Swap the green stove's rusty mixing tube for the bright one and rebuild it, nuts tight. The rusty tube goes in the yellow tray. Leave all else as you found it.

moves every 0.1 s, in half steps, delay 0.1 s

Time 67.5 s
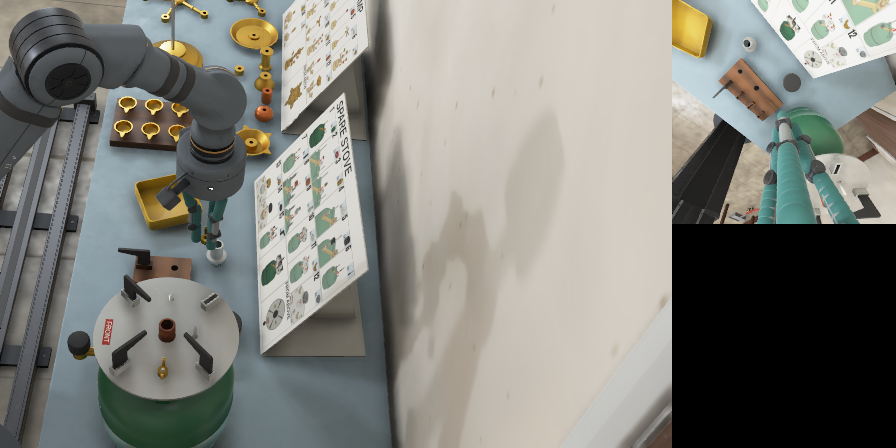C549 R493789478499600500600501497016e451681456

R509594529501554498500
R511590526501550498500
R508586525502546500500
R508578523502542500500
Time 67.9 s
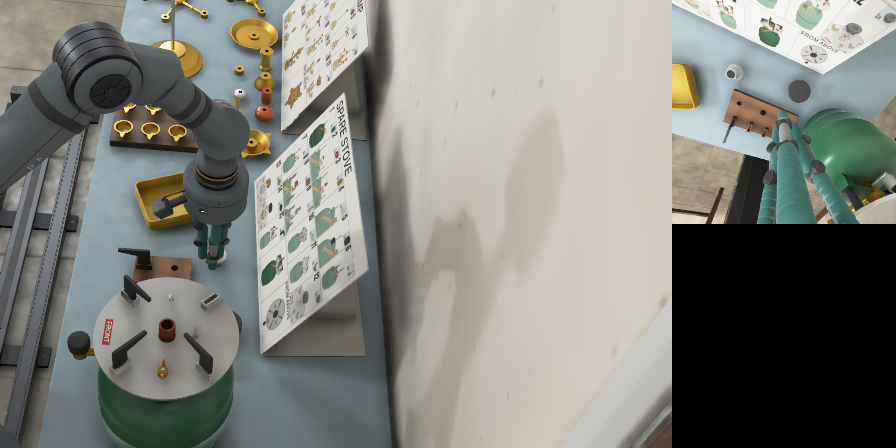C549 R495807484499600499593500463016e458689462

R508574523501538498500
R507570521500532498500
R507564519500528498500
R506560517502524500500
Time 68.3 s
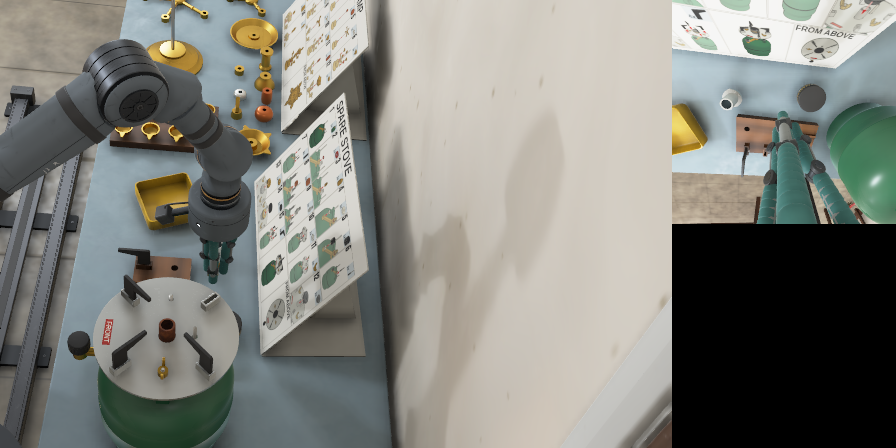C549 R497825489500600499578500438016e466703471

R506556515502520500500
R505550513501516498500
R502546510501514498500
R501542506500510500500
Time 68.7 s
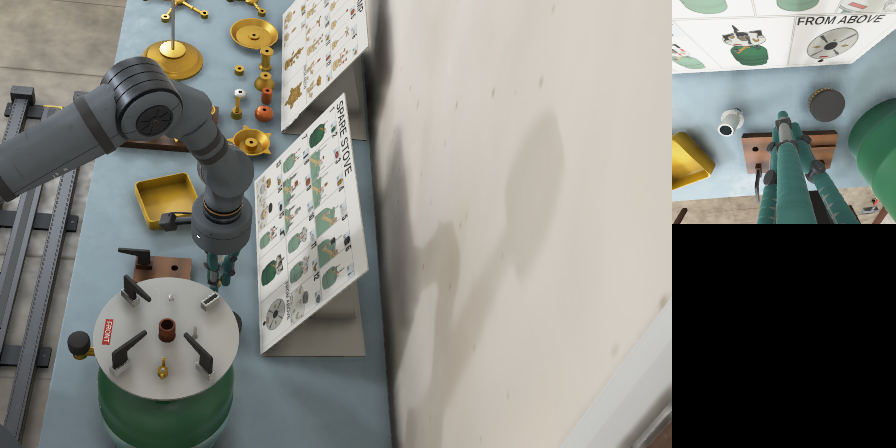C549 R498835492500600500570500429016e469711474

R503536503500506500500
R502530501
R500526500
R500522500
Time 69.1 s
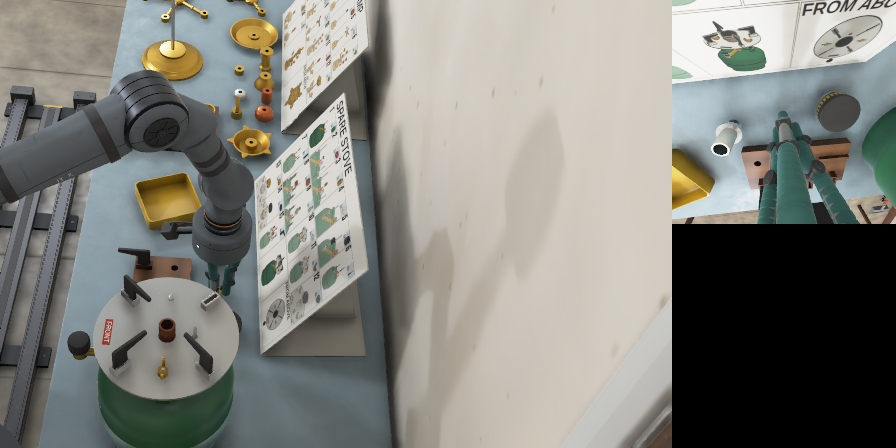C549 R498844492499600500567500426016e471719476

R500516500
R500508500
hold
hold
R500502498500500500511
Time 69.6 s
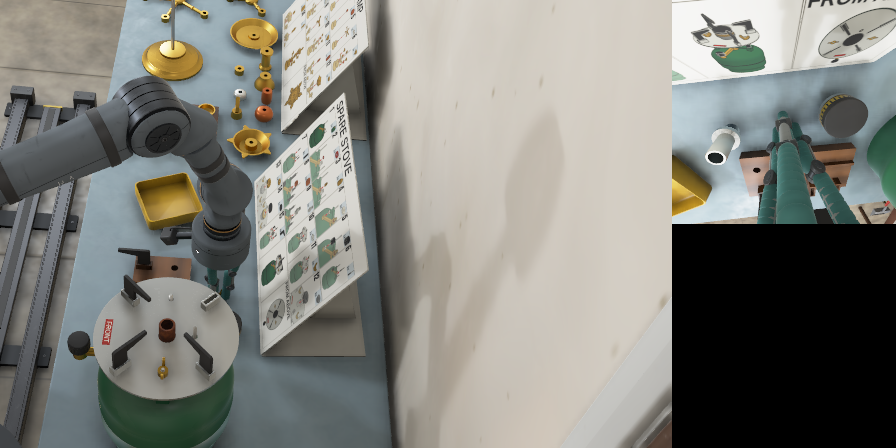C549 R498846492500600500567500426016e471721477

hold
hold
hold
hold
